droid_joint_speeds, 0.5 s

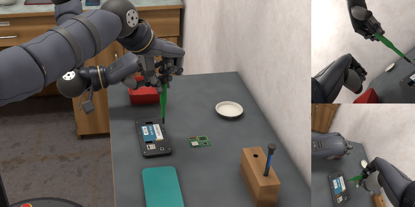R joints 32 41 -59 112 36 -55 5, 470 -90 1018, 15 -5 -99, 59 80 4, 3, tips 15 34 124, 16 59 125, 6 45 63, -10 43 56, -22 42 50. L joints 18 9 -86 73 -75 -95 104, 455 31 963, 82 31 -49, -51 -1 -86, 0, tips 21 -44 80, 18 -48 125, 6 -43 74, -10 -40 67, -22 -39 60. Torso joints 920. Base. Camera 509 -868 1489, -6 83 -56, 100 7 -1

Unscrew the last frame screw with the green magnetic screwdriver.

[0.42, 0.05, -0.29, -0.40, 1.42, 0.12, -1.77, 1.00, 0.000, 0.000, 0.000, 0.000, 0.000, 0.000, 0.000, 0.000, 0.000, 0.000, 0.000, 0.000, 0.000, 0.000, 0.000, 0.00, 0.00, 0.00, 0.00, 0.00, 0.00, 0.00, 1.00, 0.000, 0.000, 0.000, 0.000, 0.000, 0.000, 0.000, 0.000, 0.000, 0.000, 0.000, 0.000, 0.000, 0.000, 0.000, 0.000, 0.000, 0.000, 0.000]
